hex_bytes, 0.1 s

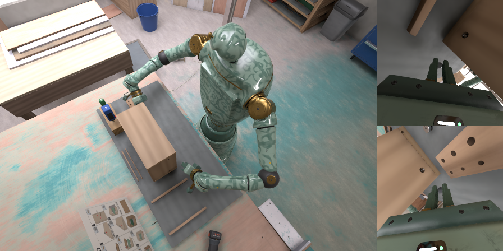R -221 1108 632, 39 65 -65, 3 70 72, 12. L 21 1116 311, -43 70 57, -70 -66 28, 13. Base. Camera 1183, 3 89 45, 100 -4 0

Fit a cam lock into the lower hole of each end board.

8467D68258447B59B7FFF86C80A7F27AF79E648FF1800800800
